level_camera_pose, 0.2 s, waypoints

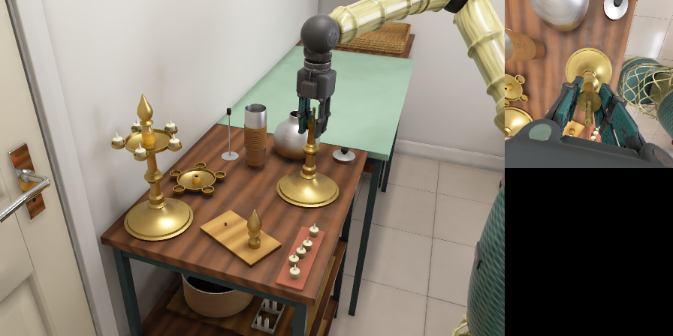R 154 529 1038, 0 100 0, 84 0 -54, 30. Camera 727, 0 53 85, 100 0 0
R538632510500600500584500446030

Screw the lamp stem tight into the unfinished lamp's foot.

R538632510500600500594500466043
